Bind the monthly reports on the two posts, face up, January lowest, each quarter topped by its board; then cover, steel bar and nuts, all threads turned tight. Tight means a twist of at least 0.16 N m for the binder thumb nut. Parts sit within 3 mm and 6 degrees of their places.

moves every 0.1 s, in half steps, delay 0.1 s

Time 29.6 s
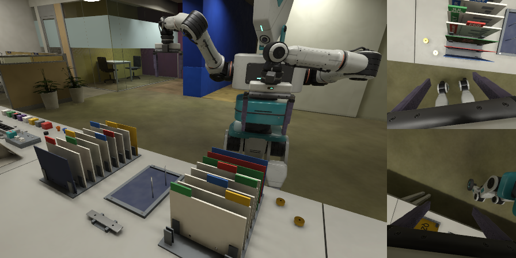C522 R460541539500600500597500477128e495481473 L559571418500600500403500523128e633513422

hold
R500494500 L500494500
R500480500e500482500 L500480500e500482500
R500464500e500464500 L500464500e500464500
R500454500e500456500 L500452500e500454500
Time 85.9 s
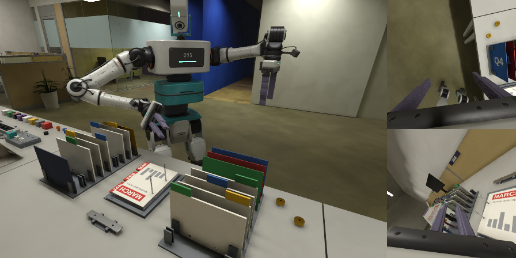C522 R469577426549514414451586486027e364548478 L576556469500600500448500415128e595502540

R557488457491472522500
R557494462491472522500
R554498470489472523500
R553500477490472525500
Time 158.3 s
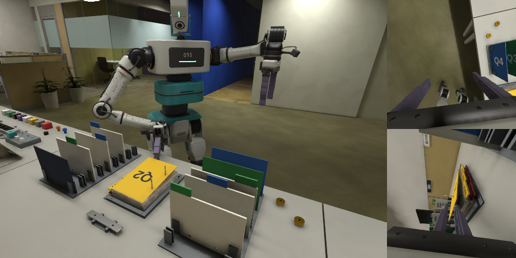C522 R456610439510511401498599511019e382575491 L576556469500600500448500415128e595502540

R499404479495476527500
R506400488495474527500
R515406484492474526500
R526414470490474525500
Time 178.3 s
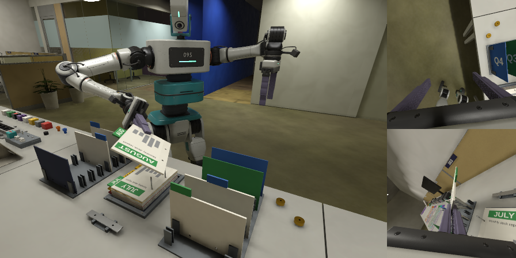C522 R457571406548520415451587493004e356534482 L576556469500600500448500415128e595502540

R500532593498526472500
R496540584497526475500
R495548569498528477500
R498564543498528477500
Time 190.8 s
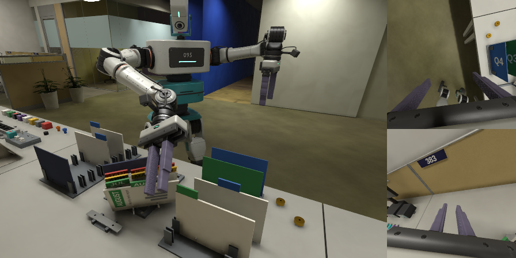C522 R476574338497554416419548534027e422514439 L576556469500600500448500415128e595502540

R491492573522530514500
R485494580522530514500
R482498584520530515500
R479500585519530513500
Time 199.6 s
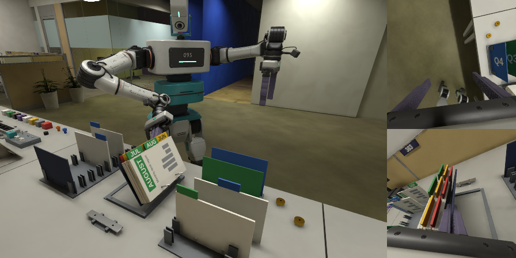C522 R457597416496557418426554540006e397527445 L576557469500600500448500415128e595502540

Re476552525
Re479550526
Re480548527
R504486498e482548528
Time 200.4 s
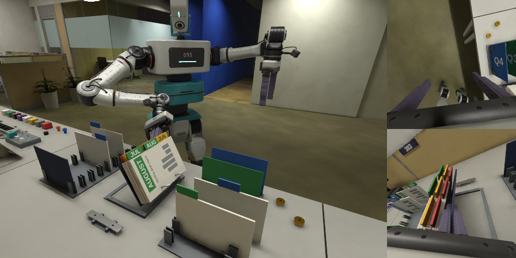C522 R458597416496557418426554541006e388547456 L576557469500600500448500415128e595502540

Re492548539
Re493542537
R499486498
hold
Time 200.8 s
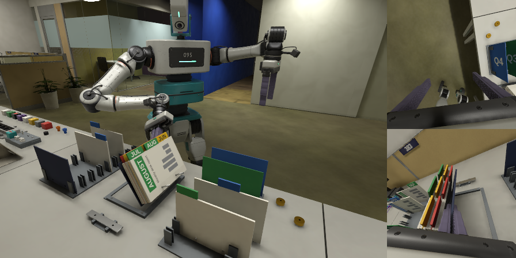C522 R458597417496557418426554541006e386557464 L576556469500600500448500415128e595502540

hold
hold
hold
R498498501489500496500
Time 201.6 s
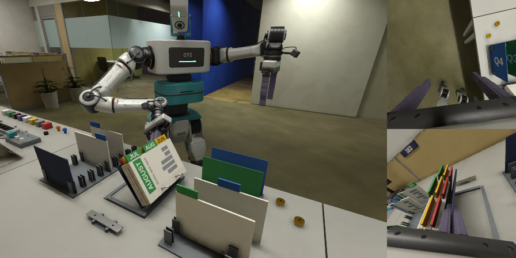C522 R457601417499555416429559539006e383558466 L576557469500600500448500415128e595502540

R495506503488500493500
R497504504489500490500
R497506504491500491500
R497508504492500493500
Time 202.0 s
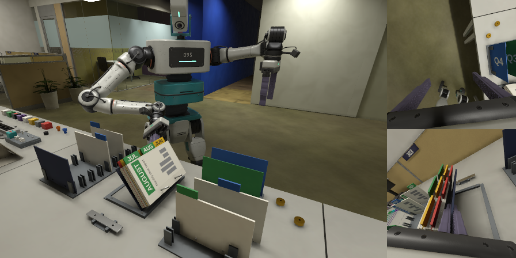C522 R456604417502550414432564536006e381558468 L576556469500600500448500415128e595502540

R496512502494500492500
R495510503495498489500
R495510504497498488500
R495510504498500487500
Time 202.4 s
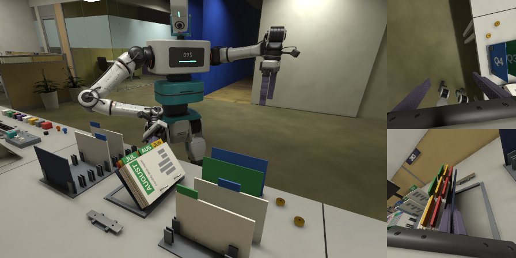C522 R454606418505545411436570532006e379559470 L576556469500600500448500415128e595502540

R497510504499500489500
R499506503500500491500
hold
R502502499
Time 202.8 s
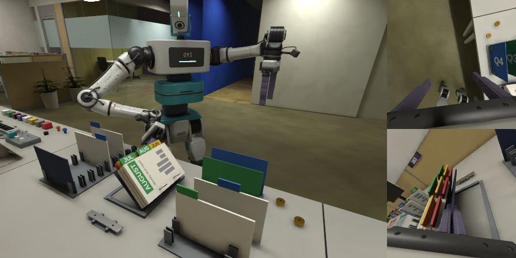C522 R453608419507542409440574529006e377559472 L576556469500600500448500415128e595502540

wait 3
R502502504
R503502505
R502500510
R503500512
R503500512
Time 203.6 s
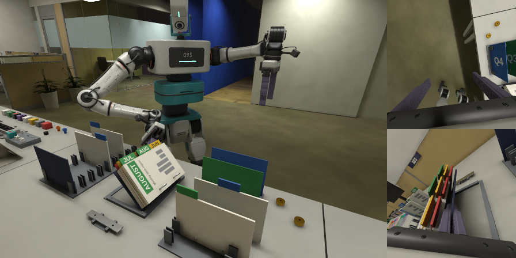C522 R453608419507541409440574529006e377559472 L576557469500600500448500415128e595502540

R502500510
hold
hold
R503494501
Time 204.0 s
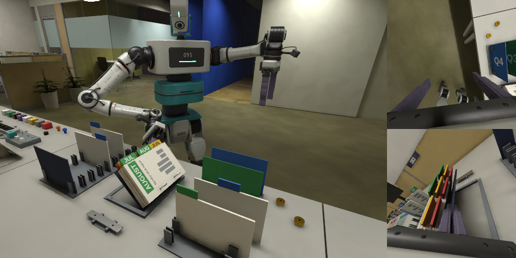C522 R454609420506544411442575533006e377559472 L576557469500600500448500415128e595502540

R502492499
R500494496
R500492496
R500492496
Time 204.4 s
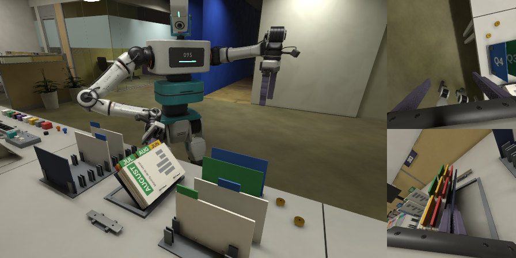C522 R454609420507545411442574533006e377558472 L576556469500600500448500415128e595502540

hold
hold
hold
hold
R497498499490500498500
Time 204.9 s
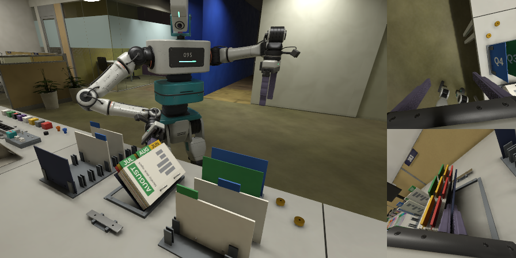C522 R454609419508546411441574533006e376558472 L576557469500600500448500415128e595502540

R495502498488500494500
R493504499488500493500
R493504499488500493500
R493506499485500492500
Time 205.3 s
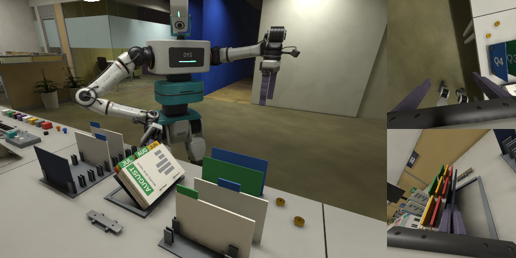C522 R453610420511542410445578530006e375557473 L576556469500600500448500415128e595502540

R496506500487502491500
R496506500487502491500
R497506499488502493512
R499502498489502496500
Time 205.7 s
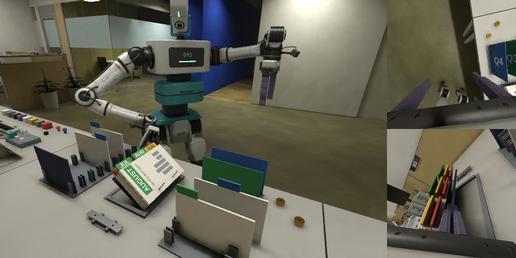C522 R451613420515536408453584525006e373557475 L576556469500600500448500415128e595502540

hold
hold
hold
hold
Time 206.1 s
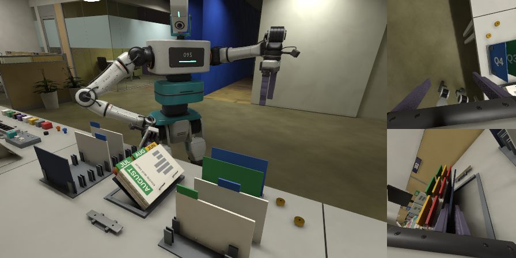C522 R451613420516534407454585523017e373558476 L576556469500600500448500415128e595502540

hold
R502502499496508497500
R503506501494514496500
R500508500491516495500
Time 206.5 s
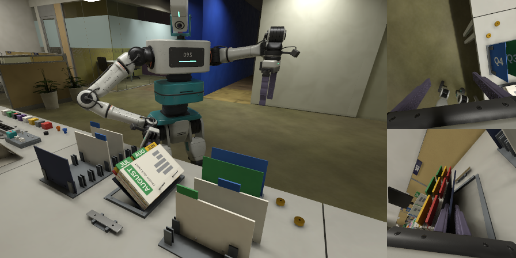C522 R451613420512531406455586523017e374559476 L576556469500600500448500415128e595502540

R496510502488518494507
R493508503487520495500
R490508507489518496500
R488514512501514493500
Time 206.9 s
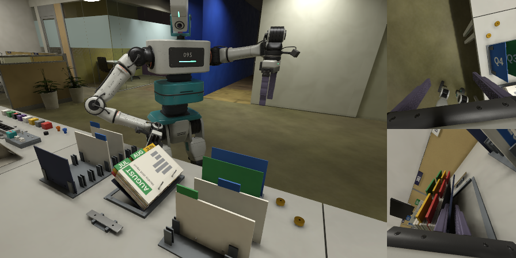C522 R449614420501522403461590520020e380567479 L576556469500600500448500415128e595502540

R483520521511510490500
R483520524515506489500
R483520524515506489500
R483520526515508489500
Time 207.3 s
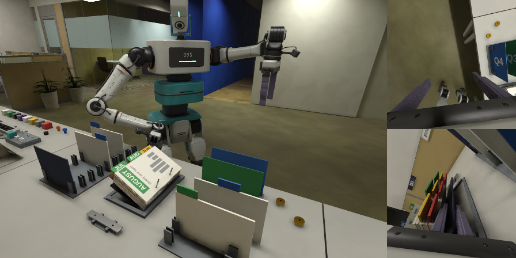C522 R446619424496529404469590529024e380569482 L576556469500600500448500415128e595502540

R483518526515508489500
R483510524
R482500522503500496493
R482498522
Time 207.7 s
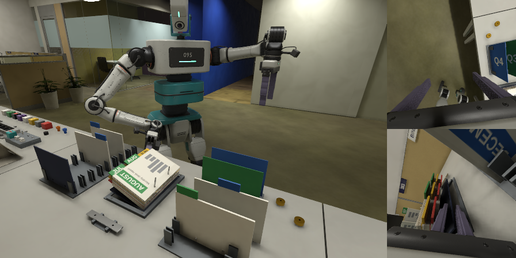C522 R442622429494537407475590537023e378568484 L576556469500600500448500415128e595502540

R484500523502500499500
R484498523506500499500
R483498524511500499500
R483502524515500499500
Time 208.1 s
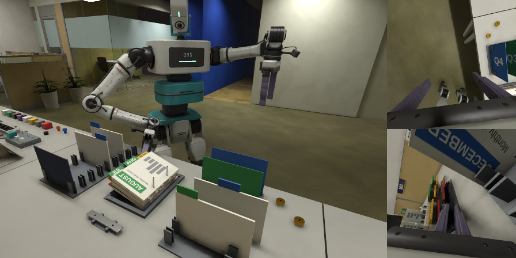C522 R438622434495540408476589540016e374566485 L576556469500600500448500415128e595502540

R485506525517500499500
R483510524519500498500
R483502524519500498500
R483486521517500499500
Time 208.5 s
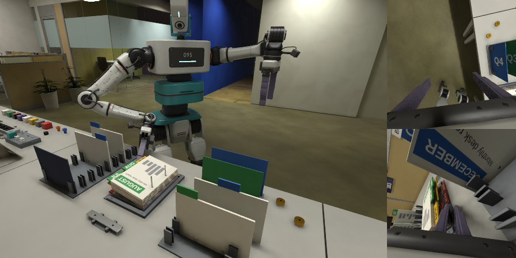C522 R434624439495552415477583551016e370561485 L576556469500600500448500415128e595502540

R486474518517500499500
R492480511512500501500
hold
hold
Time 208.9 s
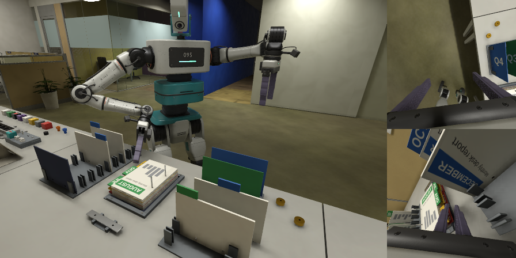C522 R432619442495560420477577559016e365554483 L576556469500600500448500415128e595502540

hold
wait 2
R500494500
R504466498
R509438491500500500511e498480481
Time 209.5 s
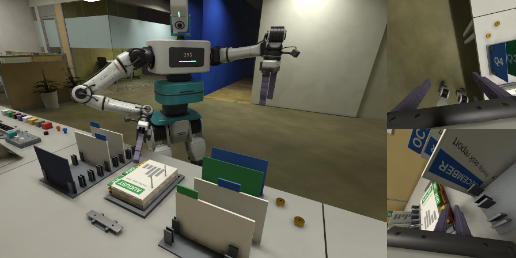C522 R432619442495560420477577559016e365555483 L576556469500600500448500415128e595502540

R523440469495494503500e504484476
R536456445491486509500
R547464427488480512500
R556464418486474513500
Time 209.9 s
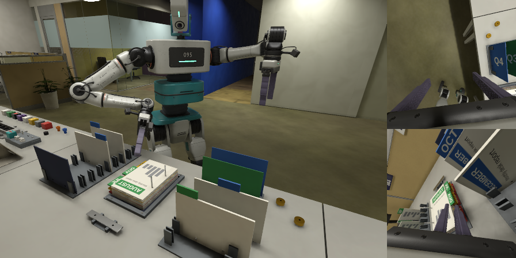C522 R436608437497558419474578557016e366552478 L576556469500600500448500415128e595502540

R560464416486470513500
R560464416486468513500
R557468415486466513500
R554472419486466513500
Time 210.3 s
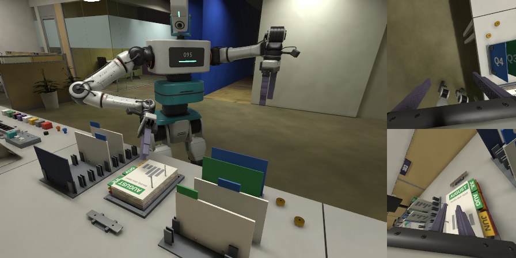C522 R450600417510549413454579540027e370550473 L576556469500600500448500415128e595502540

R553480420486466513500
R552486422485466511500
R547490427485466511500
R544492430485466511500
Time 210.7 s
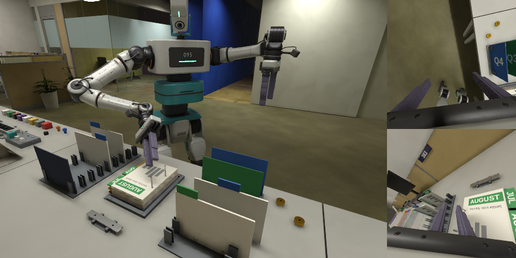C522 R461595400527542413439577518027e371547468 L576556469500600500448500415128e595502540

R539494433485466511500
R536498436484466512500
R532500442484468512500
R526500448485468511500
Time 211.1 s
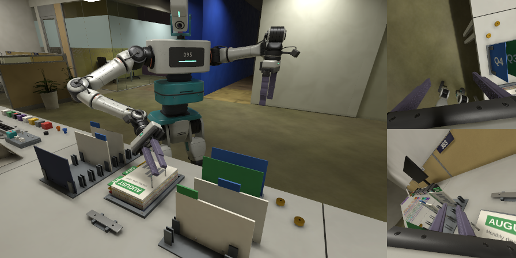C522 R470593384545535418430571492027e374545465 L576556469500600500448500415128e595502540

R522500452486466513500
R517498456485466514500
R511496462485468516500
R502494468487470515500
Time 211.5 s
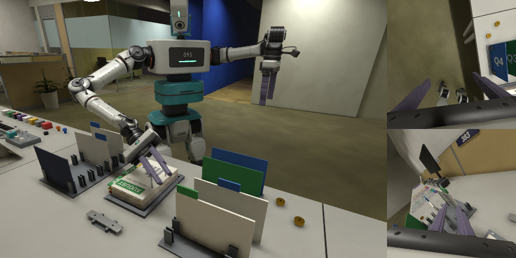C522 R476593373561531427429562467027e377545462 L576556469500600500448500415128e595502540

R497494475488470517500
R492492479487470519500
R490490485485470520500
R488490488486472522500
